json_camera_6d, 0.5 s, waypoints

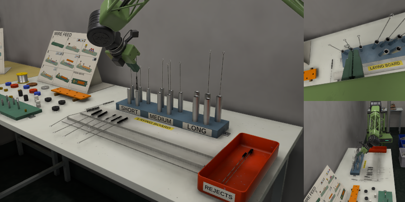R -54 -116 1090, 43 48 77, 80 20 -57, 0. Base. Camera 1206, -1 -94 -33
{"arm": {"position": [-0.054, -0.116, 1.090], "rotation": [0.423, -0.857, 0.293, 0.796, 0.196, -0.573], "gripper": 0.000}, "base": [0.000, 0.000, 0.000]}

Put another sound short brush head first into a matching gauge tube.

{"arm": {"position": [-0.054, -0.069, 1.107], "rotation": [0.416, -0.859, 0.299, 0.802, 0.192, -0.566], "gripper": 0.000}, "base": [0.001, 0.000, 0.000]}
